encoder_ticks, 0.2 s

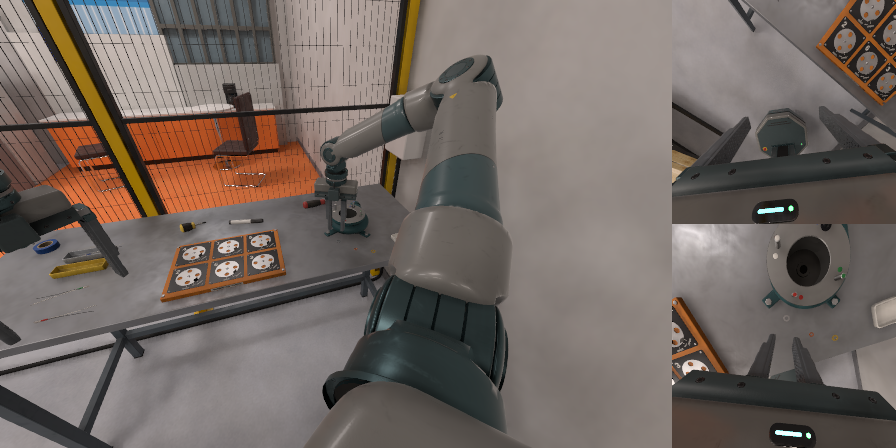R joints -4 115 -26 98 114 -59 70, 405 -685 92, -1 0 -100, -96 -28 0, 32. L joints 100 0 -77 78 -83 105 -100, 582 -109 260, 0 0 -100, 0 -100 0, 128. Torso joints 686. Camera 95 -82 579, 37 -73 -58, -89 -46 0
2004,3356,1747,3166,3347,1378,2842,32,3184,2049,1173,2940,1105,3239,914,128,686

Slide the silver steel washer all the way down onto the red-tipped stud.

1951,3318,1772,3112,3333,1397,2830,32,3184,2049,1174,2939,1106,3239,914,128,686
